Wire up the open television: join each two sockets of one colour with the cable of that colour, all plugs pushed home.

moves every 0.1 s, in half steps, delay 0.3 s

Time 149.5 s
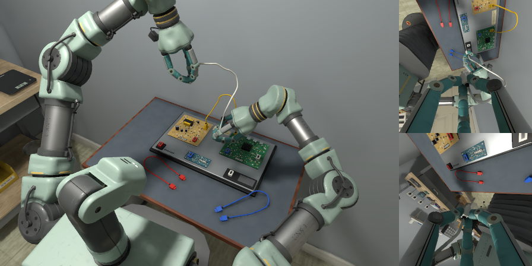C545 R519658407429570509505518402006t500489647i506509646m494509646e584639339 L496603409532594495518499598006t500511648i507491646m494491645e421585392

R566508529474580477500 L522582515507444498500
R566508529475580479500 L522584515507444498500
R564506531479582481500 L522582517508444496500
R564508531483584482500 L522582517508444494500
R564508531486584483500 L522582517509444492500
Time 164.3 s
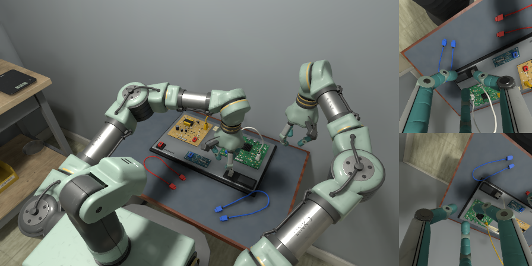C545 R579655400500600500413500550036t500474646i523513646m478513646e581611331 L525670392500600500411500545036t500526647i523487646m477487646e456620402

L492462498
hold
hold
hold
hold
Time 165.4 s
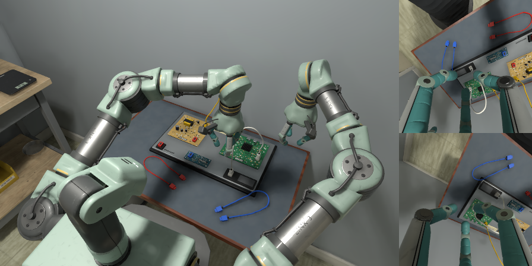C545 R578655401500600500412500548036t500474646i523513646m478513646e581611331 L523655393499600500410499543036t500526647i523487646m477487646e454608397

B505496564
B504497555
B503498539
L500496494 B502499519
hold
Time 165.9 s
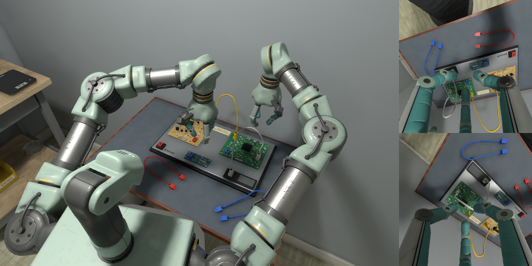C545 R555655426500600499404500529036t500474646i523513646m478513646e574611356 L503656406500600500403500524036t500526647i523487646m477487646e436608396

hold
hold
R496498499
hold
hold
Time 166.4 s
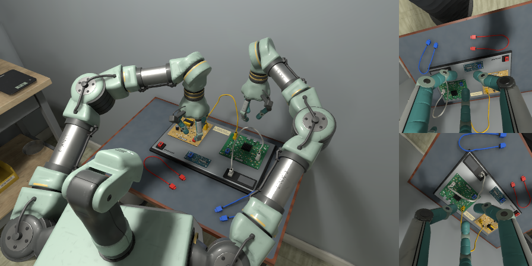C545 R549655430500600500403500524036t500474646i523513646m478513646e570611364 L499655408499600500402499519036t500526647i523487646m477487646e430608394

hold
hold
R488496492500494500500 L488496498501504498500
R475496488500486500500 L477494501501508496500
R450496478500474500500 L456492505502516492500
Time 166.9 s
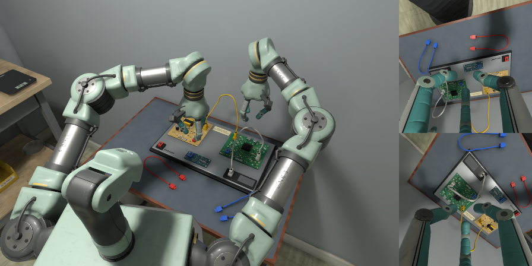C545 R549655430500600500403500524036t500474646i523513646m478513646e570611365 L498655408500600500402500519036t500526647i523487646m477487646e430608394

R430498469500462500500 L439488508504522487500
R405498457500448500500 L417486509507532483500
R385500447500434500500 L400482512509538480500
R372506440500426500500 L386480514511544478500
R366518439502418501500 L377480518512548476500
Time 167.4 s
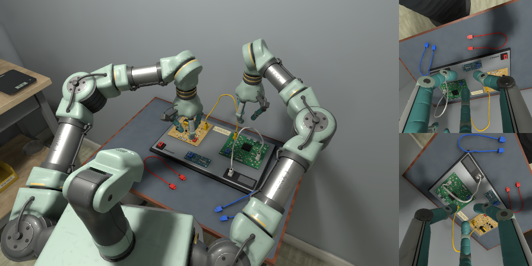C545 R543655428500600500401500511036t500474646i523513646m478513646e570611364 L493654409504600501404503527036t500526647i523487646m477487646e424608396

R370536440500416500500 L374480519514548477500
R375554444500414500500 L372480518515550478500
R385574447499416502500 L372480518517548478500
R390590448499416502500 L372480518520548477500
R396604450499416502500 L372480518522548478500
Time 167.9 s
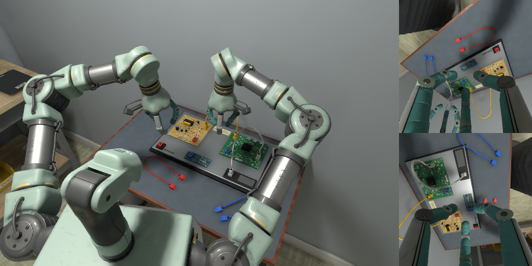C545 R519659417500600500407500462036t500474646i523513646m478513646e568611366 L472651413519598505417514554036t500526647i523487646m477487646e397612398

R400612451500416500500 L375480517524548478500
R405616455500418500500 L375480517526548479500
R413618458499420502500 L375480517528546479500
R424620463499428502500 L377480518527544481500
R439620468499440502500 L383480517527542481500
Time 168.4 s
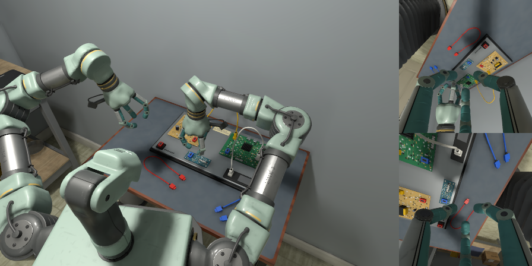C545 R499677408500600500442500419036t500474646i523513646m478513646e562619374 L448648417536593509441515579036t500526647i523487646m477487646e368618390

R457612476502454501500 L396482515526536485500
R472600483502468501500 L414484513523532486500
R487578489 L435488507518524489500
R494556494499490502500 L455490504513518493500
R499532496 L475494500508510496500
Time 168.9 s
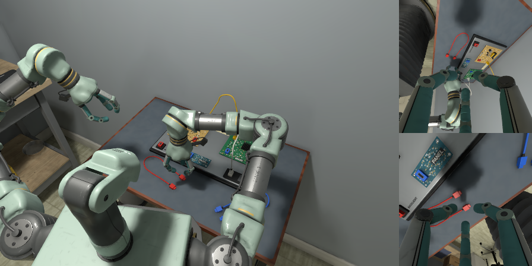C545 R486698402500600500478500402036t500474646i523513646m478513646e553632382 L428644420550586512464507593036t500526647i523487646m477487646e347626378

hold
R503504497
L501496498
hold
hold
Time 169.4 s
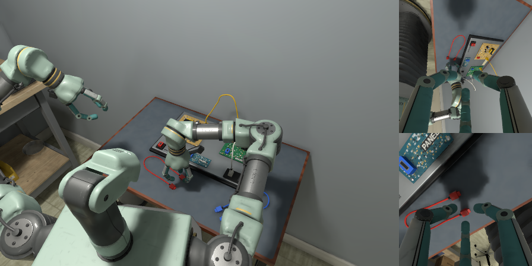C545 R484709401500600500487500401036t500474646i523513646m478513646e551640384 L418643422556582513476500597036t500526647i523487646m477487646e341630372

R501498498
hold
R503498499 L505496497
L506496495
R504498499
L506498495
hold
L503498497
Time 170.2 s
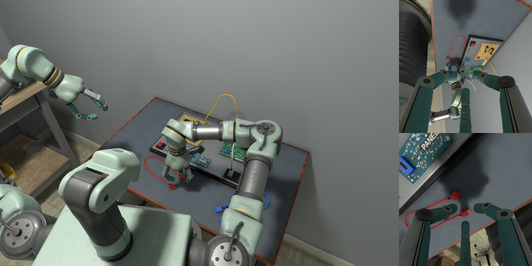C545 R484709401500600500487500401036t500474646i523513646m478513646e552640384 L419643422556582514476501597036t500526647i523487646m477487646e341630372

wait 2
R495504494
R490510491
R480524483
R471534478
R469546478500502500500
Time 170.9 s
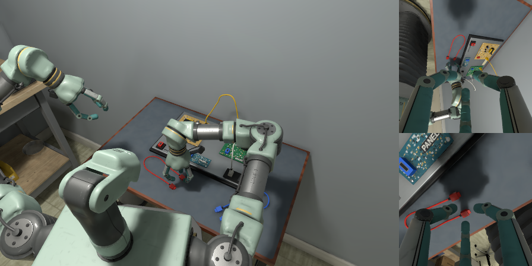C545 R484710402500600500487500401036t500474646i523513646m478513646e552640384 L419643421556582514476500597036t500526647i523487646m477487646e341630372

R471550478
R481546486
R490536491
R497522495
hold
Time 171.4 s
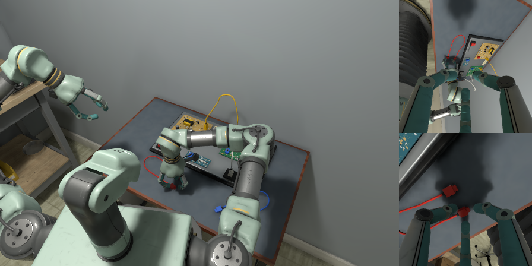C545 R479716399500600500486500401036t500474646i523513646m478513646e548645386 L419643421556582514476500597036t500526647i523487646m477487646e341630372

hold
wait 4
R503500497t500501500
Rm499501500
hold
hold
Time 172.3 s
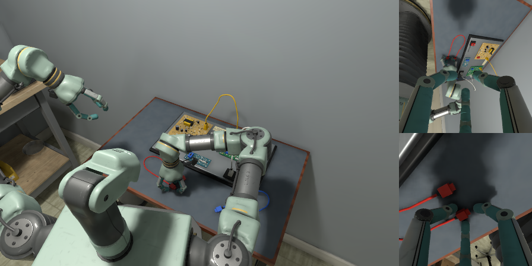C545 R478721398500600500486500401036t500474646i523513646m478513646e546649386 L419643421556582514476500597036t500526647i523487646m477487646e341630372

Rt500505500i496498500m504498500
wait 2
Rt500505500i496498500m504498500
Rm504498500
Rt500504500i496498500
Rt500505500i496498500m504498500
Ri496498500m504498500
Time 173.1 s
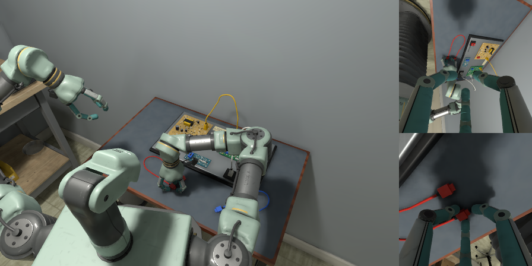C545 R478721398500600500486500401027t500479646i519511646m481511646e546649386 L419643421556582514476500597036t500526647i523487646m477487646e341630372

Rt500499500i496498500m499500500
Ri496498500
Rt500504499i498499499m504497499
Rt500508497i495497496m509495496
Rt500512495i491495494m514492493
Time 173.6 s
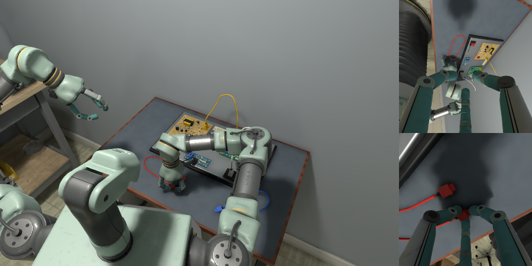C545 R478721398500600500486500401019t500483647i514508647m484510647e546649386 L419643421556582514476500597036t500526647i523487646m477487646e341630372

Rt500511495i490494494m514492493
Ri491495496
Ri493496497m512490494
hold
hold
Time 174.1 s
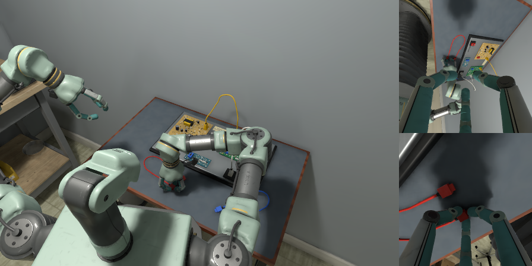C545 R478721398500600500486500401014t500485646i511506644m486510646e546649386 L419643422556582514476500597036t500526647i523487646m477487646e341630372

R501490498
R501476498
R501450498
R501426498502500501500i495498498m511489493
R503396499503498503500
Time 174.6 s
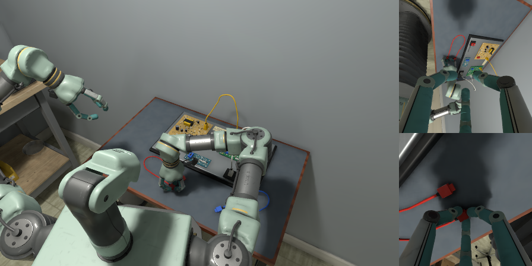C545 R478721398500600500486500401014t500485646i510506644m486510647e546649386 L419643421556582514476500597036t500526647i523487646m477487646e341630372

R504374499502496507500
R506354500503492511500
R507346498503488516500
R508340501504486520500i496498498m511488492
R507340498505482525500
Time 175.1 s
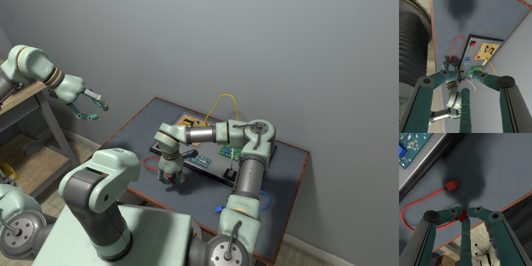C545 R478707398499600501486500401013t500485646i509506644m486509647e548640385 L419643422556582514476500597036t500526647i523487646m477487646e341630372

R508338501506482527500
R508338501507480530500
R508338501509480530500
R509340499509480530500i497499499m511488492
R509340499509480530500
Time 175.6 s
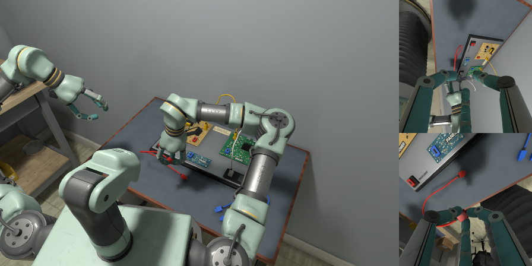C545 R479678398486599502495502400013t500484646i509505644m485509647e555624379 L419643421556582514476500597036t500526647i523487646m477487646e341630372

R509340499510480528500 L505498497
R510340501512480529500 L512498495503498499500
R512340502512482529500 L523498493503494497500
R515342507514482530500t499511495i498499499m511487492 L537498491504490493500
R522346511514482530500 L552500487506486489500
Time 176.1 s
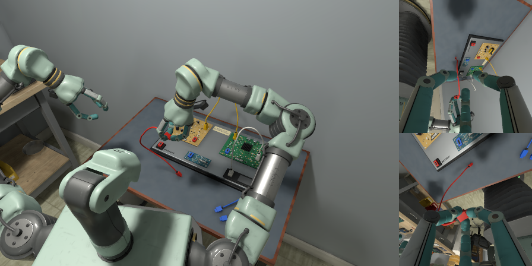C545 R480651399468595505506507400013t500484646i509505644m485509646e562614372 L419643421556582514476500597036t500526647i523487646m477487646e341630372

R532350519516482530500 L567500486506482487500
R542354526516482530500t499511495i499500500 L581502484507478483500
R550358533516484528500 L588502482507476483500
R553366538516486528500 L588502480506476481500
R550382535516488524500 L579500481505478483500
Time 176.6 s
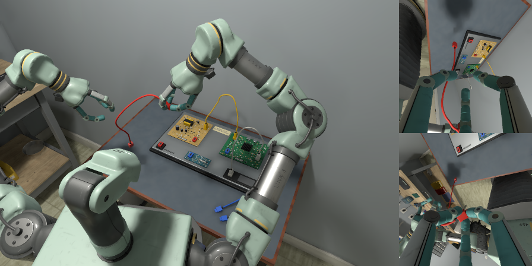C545 R482618401449585507517519403013t500484646i509505644m485509646e563605366 L426643421558579519469499595036t500526647i523487646m477487646e342631373

R545400531512488521500 L568500484505482483500
R534426524510492516500 L552498487504486487500
R524446516507494511500 L537498491503490490500
R514468509 L523498495
R508482502503498503500
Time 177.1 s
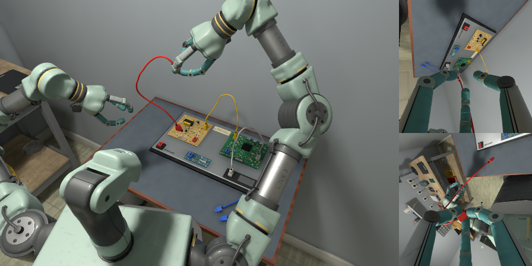C545 R491593408434574509522531408013t500484646i509505644m485509646e561597362 L441644418562571532455499589036t500526647i523487646m477487646e345633378

hold
hold
hold
hold
hold
